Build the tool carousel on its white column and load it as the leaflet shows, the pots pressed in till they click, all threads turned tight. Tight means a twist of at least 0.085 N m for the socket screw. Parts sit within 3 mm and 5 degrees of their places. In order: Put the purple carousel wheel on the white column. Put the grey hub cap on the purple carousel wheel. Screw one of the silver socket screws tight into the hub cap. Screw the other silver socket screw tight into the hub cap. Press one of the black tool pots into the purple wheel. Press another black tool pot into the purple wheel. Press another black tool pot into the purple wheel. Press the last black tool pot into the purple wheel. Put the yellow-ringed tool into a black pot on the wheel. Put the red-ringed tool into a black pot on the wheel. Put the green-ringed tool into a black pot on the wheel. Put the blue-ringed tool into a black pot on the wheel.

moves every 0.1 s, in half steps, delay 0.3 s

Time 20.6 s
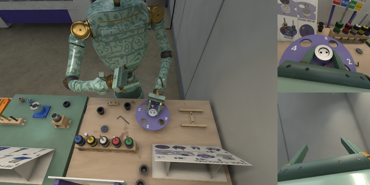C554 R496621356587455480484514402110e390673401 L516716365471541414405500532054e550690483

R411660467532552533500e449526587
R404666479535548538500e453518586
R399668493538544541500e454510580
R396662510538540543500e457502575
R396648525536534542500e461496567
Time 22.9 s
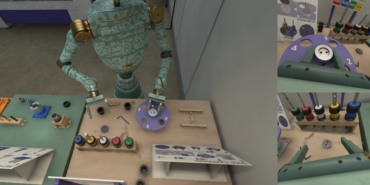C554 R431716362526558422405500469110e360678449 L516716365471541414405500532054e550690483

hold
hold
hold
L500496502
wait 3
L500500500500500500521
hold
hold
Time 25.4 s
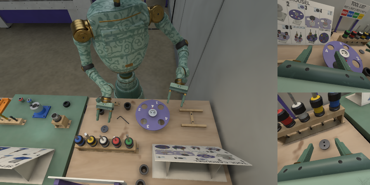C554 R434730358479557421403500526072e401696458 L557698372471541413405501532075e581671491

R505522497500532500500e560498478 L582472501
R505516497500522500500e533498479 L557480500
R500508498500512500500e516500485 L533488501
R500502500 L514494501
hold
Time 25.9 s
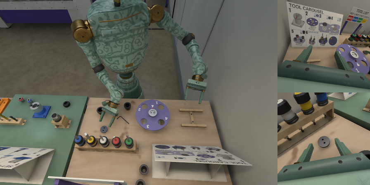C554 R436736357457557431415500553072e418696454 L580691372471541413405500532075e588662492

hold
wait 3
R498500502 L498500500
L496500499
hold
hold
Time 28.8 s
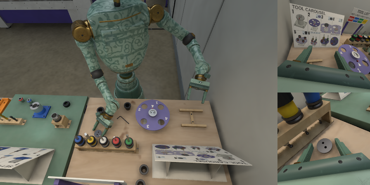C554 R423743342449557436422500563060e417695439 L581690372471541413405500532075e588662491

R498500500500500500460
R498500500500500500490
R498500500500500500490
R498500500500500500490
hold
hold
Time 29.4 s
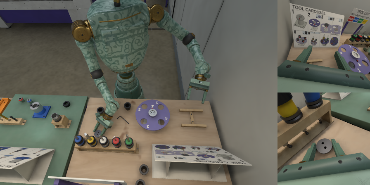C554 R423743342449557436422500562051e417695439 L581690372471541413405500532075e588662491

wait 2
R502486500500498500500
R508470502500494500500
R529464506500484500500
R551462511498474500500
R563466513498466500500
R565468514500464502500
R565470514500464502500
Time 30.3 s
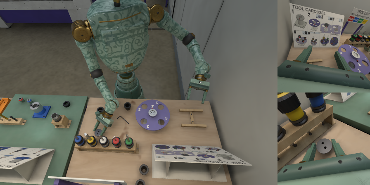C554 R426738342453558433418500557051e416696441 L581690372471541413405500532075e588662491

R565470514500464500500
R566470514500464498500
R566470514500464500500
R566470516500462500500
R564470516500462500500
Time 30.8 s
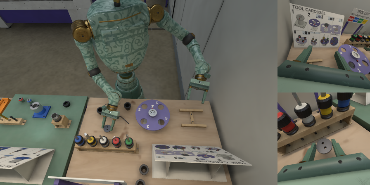C554 R444730346477557421404500528051e410696445 L581690372471541413405500532075e588662491

R566470516500464500500
R566470516500464500500
R566470516500464500500
R564470518500464500500
R566470518500462498500
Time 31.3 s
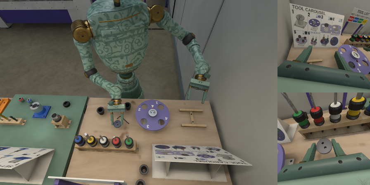C554 R464720350508557418401500490051e404696441 L581690372471541413405500532075e588662491

R566472518500462498500
R563476520500462500500
R563478520500464500500
R563480520500464500500
R563484520500464500500
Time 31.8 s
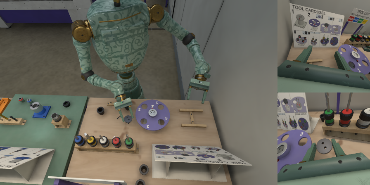C554 R482713355536557426410500456051e401693432 L581690372471541413405500532075e588662491

R563486520500462500500e508482455
R563486520502462500500
R561488521502464500500
R559492521500464500500
R559494521500464498500
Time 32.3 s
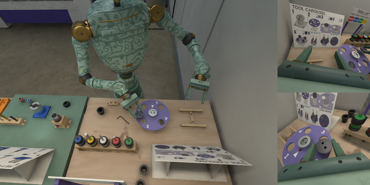C554 R500708360559557443431500428051e403689419 L581690372471541413405500532075e588662491

R555496518500466498500
R540498513500476500500
R525498507500484500500
R511498504 L500498502
hold
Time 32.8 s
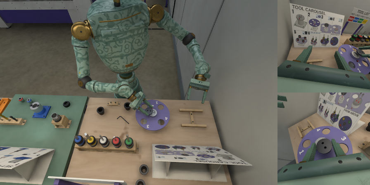C554 R515707365573557463455500411051e406683409 L581690372471541413405500532075e588662491

hold
hold
R503504497
R505508495502500500500
R505510495502502500500
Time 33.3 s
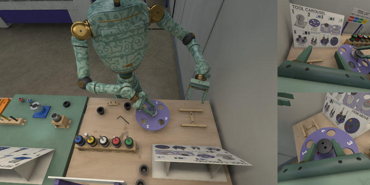C554 R519707366576557468461500408051e408681406 L581690372471541413405500532075e588662491

R503510497
R500510500e499496496
R500510502e496492491
hold
hold
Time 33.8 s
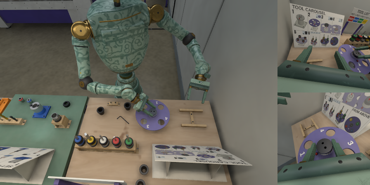C554 R520710365575557468461501408051e409681406 L581690372471541413405500532075e588662491

R500502500500500500515
hold
hold
hold
R498496502
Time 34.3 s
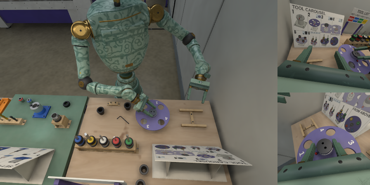C554 R520711365576557468461501408066e409680404 L581690372471541413405500532075e588662491

R489484506
R478472509502500502460
R455472521504498509460
R433480535505496515461
R419504544509494524500
R417528545511494533500e452484496
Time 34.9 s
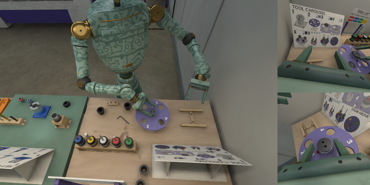C554 R517708366575558468460501408061e406679404 L581690372471541413405500532075e588662491

R417538545510494537500e459486499
R414542547510494537500e460484497
R412544547513494535500e462484498
R412544547513494535500
R412546549512492537500
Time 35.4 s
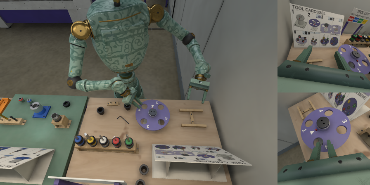C554 R494711379558579477465498406022e390674403 L581690372471541413405500532075e588662491

R410546546512492537500
R410546546512494537500
R412544547512494537500
R412542547513494535500
R419538544511494533500
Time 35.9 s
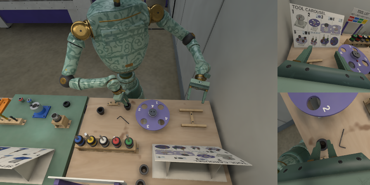C554 R470723391530595490472498404022e381670403 L581690372471541413405500532075e588662491

R436530533509496526500
R459520522506498518500
R479510510
hold
R498500502500498502500
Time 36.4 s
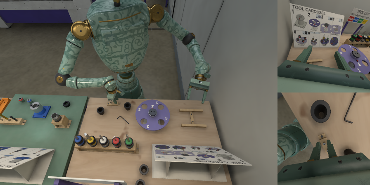C554 R451733401504600499476500403022e377669404 L581690372471541413405500532075e588662491

hold
R500500500500500500500
hold
R500506498
R501512496e502510509
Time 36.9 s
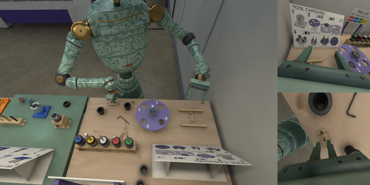C554 R449734403500600500477500403022e377669404 L581690372471541413405500532075e588662491

R503514497
R500514500500502500495
R500510500
hold
hold
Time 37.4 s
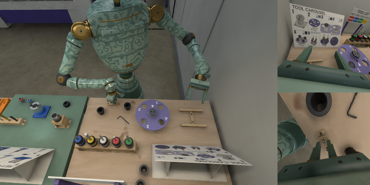C554 R449737402500600501477501403022e377670405 L581690372471541413405500532075e588662491

R500500500498500500483
hold
hold
hold
hold
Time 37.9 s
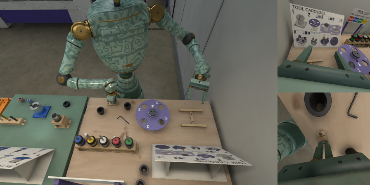C554 R449738402500600500476500403008e377671406 L581690372471541413405500532075e588662491

hold
R500486502
R504468499
R526454485500508500500
R551448472500518500500
R572448462500524500500
R581450458500528500500
R583452456500528500500
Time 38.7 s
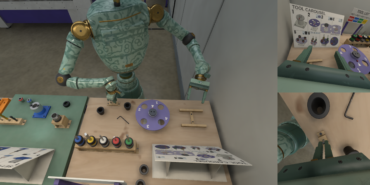C554 R453730400501600500472500404008e382669401 L581690372471541413405500532075e588662491

R583454456500528500500
R581454458498528500500
R581452456498528500500
R583454455498530500500
R585458457498530500500
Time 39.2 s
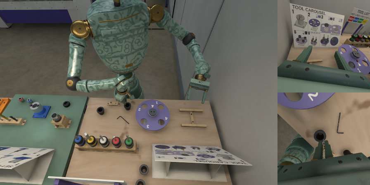C554 R473718389500600501450501413008e400666392 L581690372471541413405500531075e588662491

R585462455498528498500
R588468453498530498500
R588478453498530498500
R583486455497528497500
R562492466497522497500
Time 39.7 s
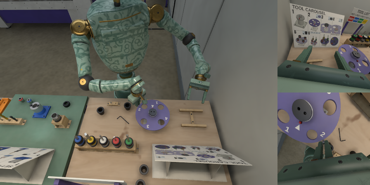C554 R499705376500600501426500432008e430655386 L581690372471541413405500531075e588662491

R540498478496514499500
R517502489498506500500
hold
hold
hold
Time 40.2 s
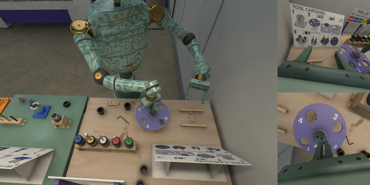C554 R516703367500600500414500449008e447649390 L582690372471541413405500531075e588662491

hold
R500502502
R501506504500500498500
R501508504
R499506504
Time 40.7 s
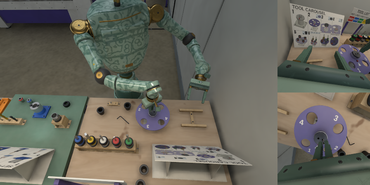C554 R516703367500600500414500449008e447650390 L581690372471541413405500532075e588662491

R499506504
R500506502502500500500
R500504502
R500504502
R500506502
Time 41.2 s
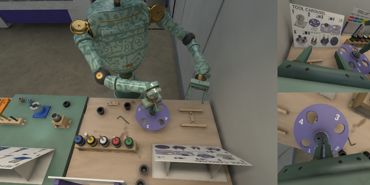C554 R516705368501600501414501449008e446651391 L581690372471541413405500532075e588662491

R500508500
R500508500
R500508502
R500508502
R500506500
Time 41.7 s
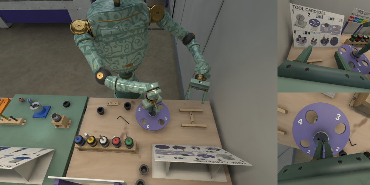C554 R516707368500600501414501449008e447651391 L581690372471541413405500532075e588662491

R500500500
hold
hold
hold
hold
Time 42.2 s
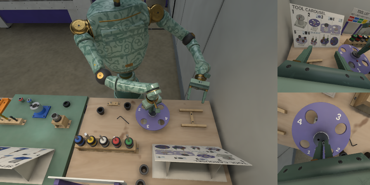C554 R516708368501600501414501449008e447652392 L581690372471541413405500532075e588662491

hold
R500500500500508500500
R500500502498546500500
R502502502498588500500
R502502502500606500500
R502504500500604500510
R502504500500564500506
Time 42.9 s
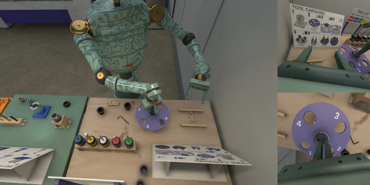C554 R516708368501600501407501463008e447652392 L581690372471541413405500532075e588662491

R502506502
R507502506500502500500
R510502508
R498500510
R485500511
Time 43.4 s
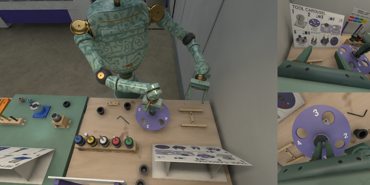C554 R517709368501600501405500531014e449652393 L581690372471541413405500532075e588662491

R482500498
R485500484
R483500476
R485500474
R498500479
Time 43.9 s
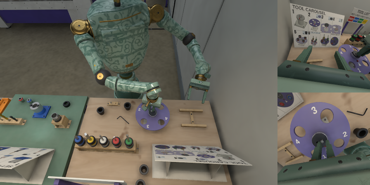C554 R516709369501600501405501530015e446653392 L582690372471541413405500531075e588662492

R513500488
R518498504
R513498517
R513498523
R511498525
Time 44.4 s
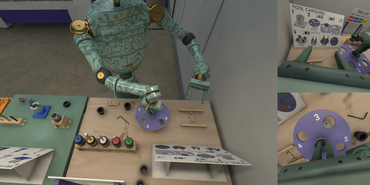C554 R516710365500600501405500531015e449651393 L581690372471541413405500532075e588662491

R499498522
R484498515
R480500498
R485500484
R485500476
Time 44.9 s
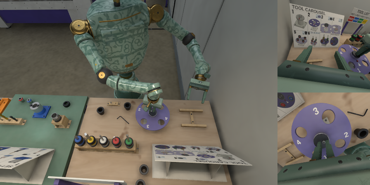C554 R517709370500600500405500531014e447653392 L582690372471541413405500532075e588662492

R485502474
R498500479
R513500488
R518498504
R513498517
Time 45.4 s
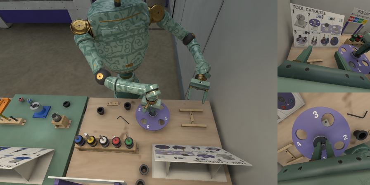C554 R516709366502600501405501530015e446653391 L582690372471541413405500531075e588662492

R513498523
R511498525
R499498522
R486498515
R480500498
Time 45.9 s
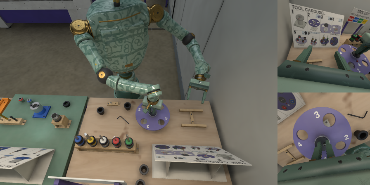C554 R517710368500600500405500531015e449652393 L581690372471541413405500532075e588662491

R485500484
R485500476
R485500476
R498500479
R513500486
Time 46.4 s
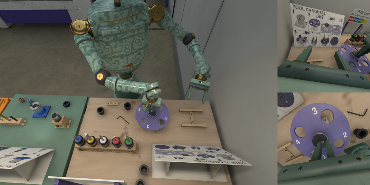C554 R516709368502600501405501530015e446653392 L582690372471541413405500531075e588662492

R518498504
R513498517
R513498523
R513498525
R499498522
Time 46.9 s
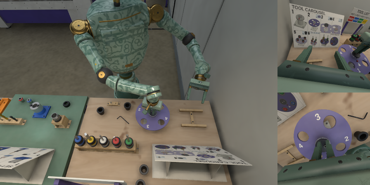C554 R516710365500600501405500531015e450651393 L581690372471541413405500532075e588662491

R484498515
R480500498
R485502484
R485502476
R485500474
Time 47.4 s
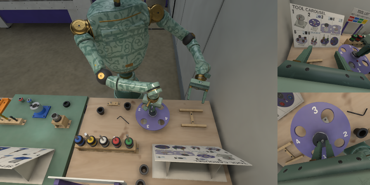C554 R517709370501600500405500531015e447653392 L582690372471541413405500532075e588662492

R498500479
R513500488
R518498504
R513498515
R513498523
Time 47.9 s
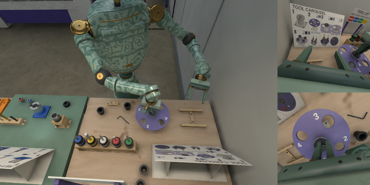C554 R516710365501600501405501531014e449651393 L581690372471541413405500532075e588662491

R513498525
R499498522
R484498515
R480500498
R485500484
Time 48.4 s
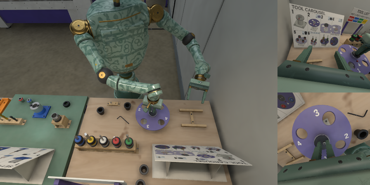C554 R517710368500600500405500531015e450652393 L581690372471541413405500532075e588662491

R485500476
R485500474
R498500479
R513500486
R518498504
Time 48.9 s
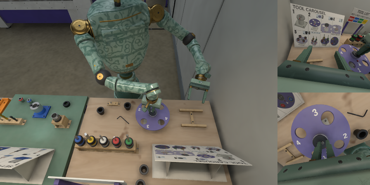C554 R516709368502600501405501530015e446653392 L582690372471541413405500531075e588662492

R513498517
R513498523
R511498525
R499498522
R484498515
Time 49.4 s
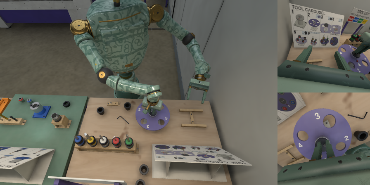C554 R517710367500600501405500531015e450652393 L581690372471541413405500532075e588662491

R480500498
R485500483
R485500474
R487500475
R498500479
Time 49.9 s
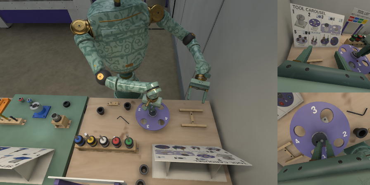C554 R517709370501600501405501530015e446654392 L582690372471541413405500531075e588662492

R513500488
R519498506
R512498519
R506500520
R497500514
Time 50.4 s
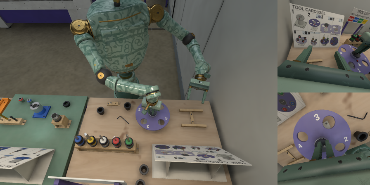C554 R516710365500600501405500531015e450651393 L581690372471541413405500532075e588662491

hold
R496500501
hold
hold
R507498506
